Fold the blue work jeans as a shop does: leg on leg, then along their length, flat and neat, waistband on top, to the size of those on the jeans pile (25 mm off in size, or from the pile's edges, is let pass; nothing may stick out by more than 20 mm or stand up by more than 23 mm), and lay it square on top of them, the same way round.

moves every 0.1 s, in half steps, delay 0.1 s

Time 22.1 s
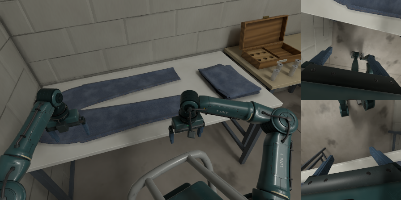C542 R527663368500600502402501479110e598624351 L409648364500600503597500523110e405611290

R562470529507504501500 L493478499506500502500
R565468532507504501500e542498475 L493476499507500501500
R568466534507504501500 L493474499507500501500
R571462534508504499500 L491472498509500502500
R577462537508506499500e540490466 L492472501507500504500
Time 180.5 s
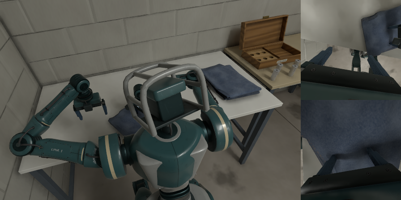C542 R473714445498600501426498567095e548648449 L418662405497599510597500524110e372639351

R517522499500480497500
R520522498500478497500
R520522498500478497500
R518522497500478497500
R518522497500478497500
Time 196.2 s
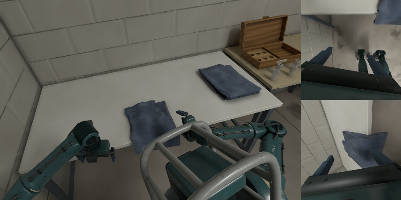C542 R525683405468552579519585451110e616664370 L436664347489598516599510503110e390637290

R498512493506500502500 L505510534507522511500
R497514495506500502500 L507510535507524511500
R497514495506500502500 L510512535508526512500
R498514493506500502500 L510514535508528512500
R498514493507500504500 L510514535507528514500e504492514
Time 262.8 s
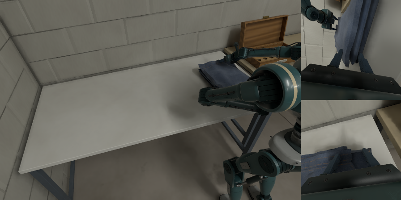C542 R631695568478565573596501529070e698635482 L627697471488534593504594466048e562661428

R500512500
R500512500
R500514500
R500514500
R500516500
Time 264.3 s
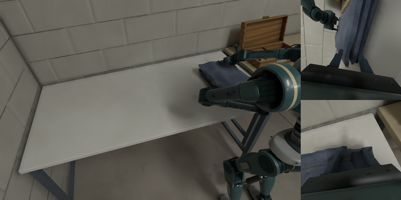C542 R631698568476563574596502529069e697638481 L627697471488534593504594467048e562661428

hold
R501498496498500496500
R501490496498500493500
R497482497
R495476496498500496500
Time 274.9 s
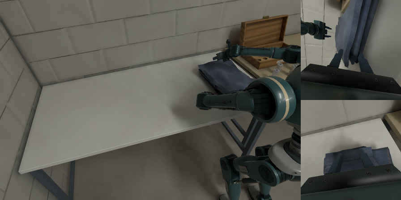C542 R613684560477563574595500530046e691640483 L627697471488534593504594466048e560671431

R483504486497492500500
R485506487496492499500
R488508487496492499500
R489510488497494500500
R492512491497496500500
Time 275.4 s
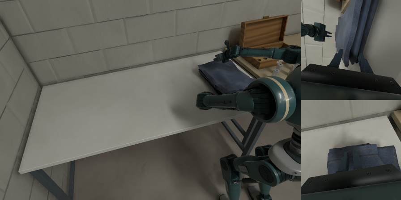C542 R609686557473565570593500536013e690640483 L627697471488534593504594466048e560671431

R491516492498496499500
R492518493498496499500
R494518495498496499500
R495516496
hold
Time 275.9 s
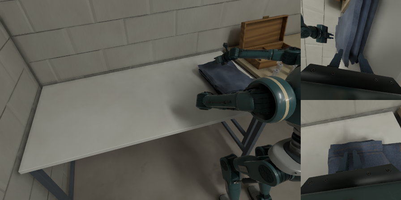C542 R607690555470567568592500540013e689642482 L627697471488534593504594466048e560671431

hold
hold
R500502500
R500508500
R500514500
R500514500
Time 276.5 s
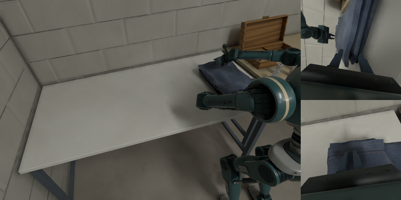C542 R607692554470567568592500540013e688643482 L627697471488534593504594466048e560671431

R500514500
R500514500
R500516500
R500516500
R500514500
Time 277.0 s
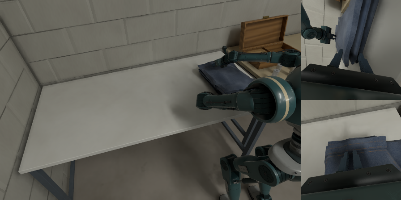C542 R607695554470567568592500540013e688645481 L627697471488534593504594466048e560671431

R502514501
R502516501
R500518500
R502520501
R502522501
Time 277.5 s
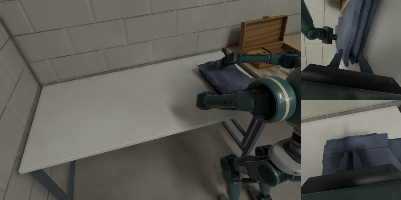C542 R607698554470566568592500540013e687646480 L627697471488534593504594467048e560671431

R502526501
R502528501
R502528501
R502530501
hold
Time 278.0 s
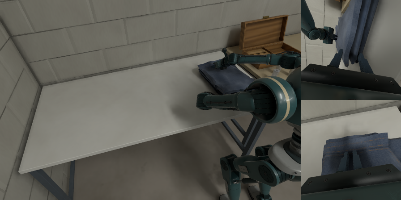C542 R607698554469565569591500540013e687647480 L627697470488534593504594467048e560671431

hold
R502506501496500499500
R504506498494500498500
R505500497494500498500
R507484492494500498500
R505478488494500498500
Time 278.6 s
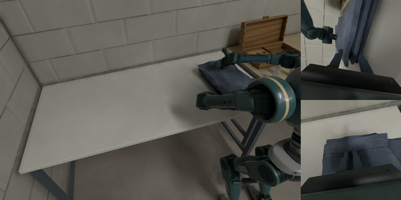C542 R607697554470567568591500541013e688646481 L627697471488534593504594466048e560672431

R504472483
R508472472497500497500
R510476467494500498500
R509484465
R509492465497500497500
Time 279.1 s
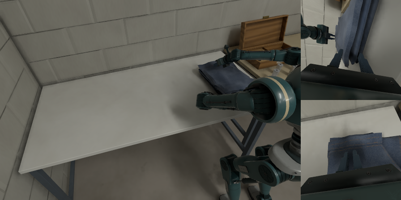C542 R609691548471570565591500541013e694642483 L627697471488534593504594466048e560671431

R509502468495500496500
R506508471494500498500
R505512475
R507512480497500497500
R505508488498500499500
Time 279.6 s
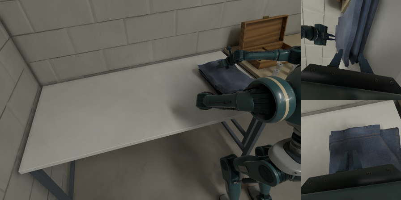C542 R611691540472573563591500540013e698642484 L627697471488534593504594466048e560671431

hold
hold
hold
R501494508500502500540
R503486515502502501540
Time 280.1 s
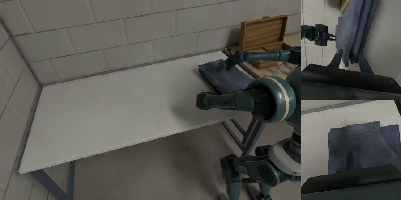C542 R611692538473573562591500540013e699643484 L627697471488534593504594466048e560671431

R504482520503502503540
R507482522504504501538
R506482526504504501500
R507482529504504501500
R508484531506504502500
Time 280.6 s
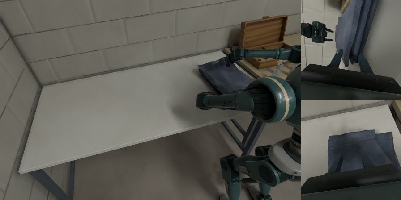C542 R613687544474571565593500537055e698641484 L627697471488534593504594466048e560671431

R507486532506504502500
R507490535506506502500
R507492535506506502500
R507494535506504502500
R507498535506504502500
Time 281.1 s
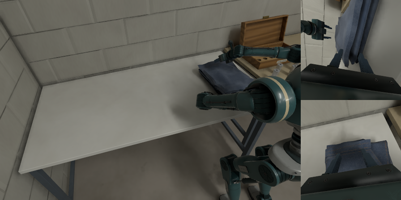C542 R615684553475567570594500533062e697640484 L627697471488534593504594466048e560671431

R507504535504504501500
R505508534504504501500
R504510532503504503500
R504514532503504503500
R504516529504504501500
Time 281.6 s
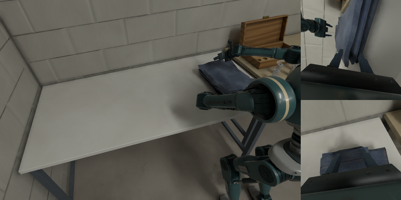C542 R617686563477564573596500530062e693641483 L627697471488534593504594466048e560671431

R503518527
R503516524503502500500
R503514518502502501500
R501508508502502501500
hold
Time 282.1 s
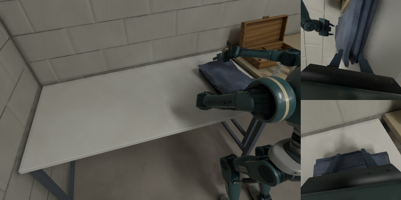C542 R617690569478562575596500527062e687643481 L627697471488534593504594466048e560671431

R502500501
hold
R500502500
R500506500
R500512500
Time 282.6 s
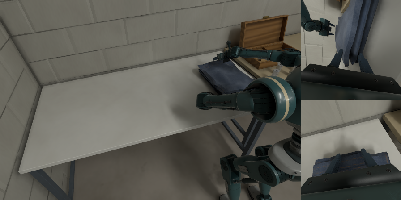C542 R617690569478562575596500527062e687643481 L627697471488534593504594466048e560671431

R500514500
R498514499
R498514499
R500514500
R500512500
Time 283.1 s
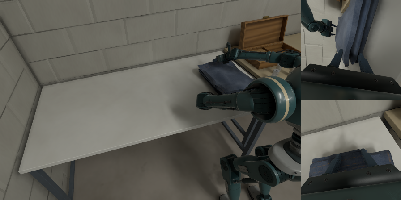C542 R617694569478562575596500527062e686645480 L627697471488534593504594466048e560671431

R500514500
R500514500
R500514500
R500516500
R500516500
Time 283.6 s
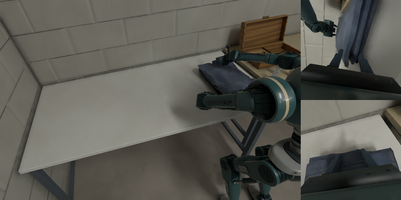C542 R617697569478562576596500527062e685647479 L627697471488534593504594466048e560671431

R500516500
R502518501
R502518501
R501520498
R501522498
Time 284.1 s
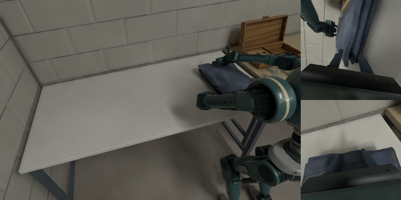C542 R617699569478561576596501527062e684648478 L627697471488534593504594467048e560671431

hold
R501524498
hold
hold
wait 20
R500506500498500499500
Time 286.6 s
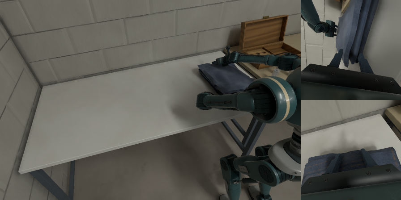C542 R617699569477560576596501527062e684648478 L627697470488534593504594467048e560671431

R501506498497500497500
R501500498
R503486497
R501476496
R502468494
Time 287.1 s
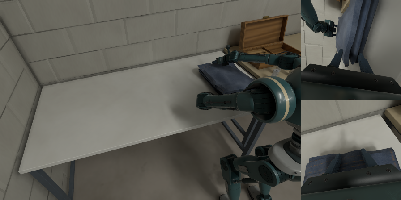C542 R617697569478561576596501527062e685647479 L627697471488534593504594466048e560672431

R503464490
R505466485
R504466483
R505470478
R505472478
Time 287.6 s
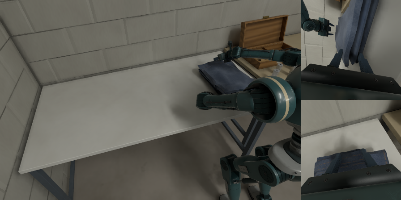C542 R618688566478562576596501527062e692643482 L627697471488534593504594466048e560671431

R506478481
R503486487
hold
hold
hold
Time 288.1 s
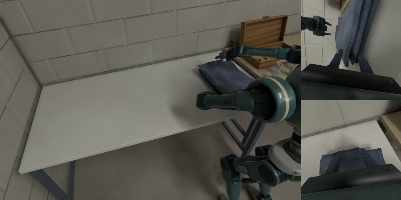C542 R619683562478562576596501527062e697641484 L627697471488534593504594466048e560671431

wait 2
R503492490498500499540
R508482478497500497540
R510474469497500497540
R510474467496500499538
R511472462
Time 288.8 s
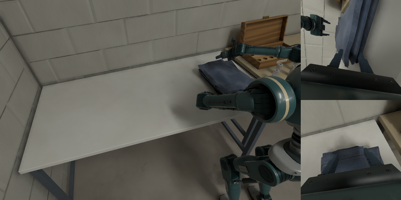C542 R621680557479563575596500527081e700640485 L627697471488534593504594466048e560671431

R514470459496500499500
R514470456494500498500
R513468454494500498500
R514468449494500498500
R516468448
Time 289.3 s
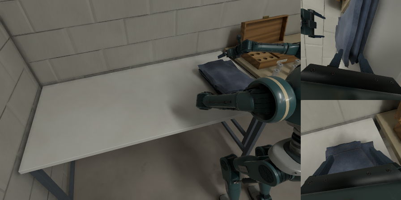C542 R624672546480566572596500527110e708636486 L627697471488534593504594466048e560671431

R516468448494500498500e521474503
R516470445494500498500
R515472442494500498500
R515474439493500496500
R517474441493500496500
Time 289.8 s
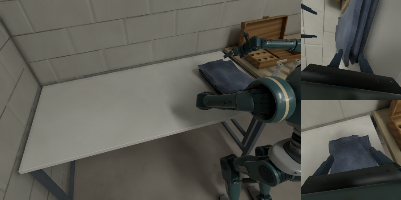C542 R628663531480570569596500528110e714630487 L627697471488534593504594466048e560671431

R515474439491500498500
R515478439491500498500
R515478439491500498500
R515480442493500496500
R514480444493502496500
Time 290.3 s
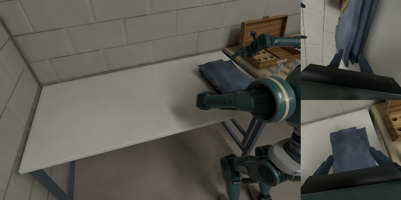C542 R632657515482575564596500528110e716627487 L627697471488534593504594466048e560671431

R514482444491502498500
R513484445493500499500
R513486448494500498500
R512488452494500498500e498476499
R509490455494500498500e504464498
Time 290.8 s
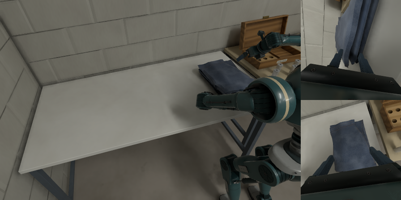C542 R636652500484579559596500527110e716624487 L627697471488534593504594466048e560671431

R511492459494500498500e504458495
R510494461494500498500e502458494
R509494468496500499500e505460494
R506496481e501478496
Re501492498
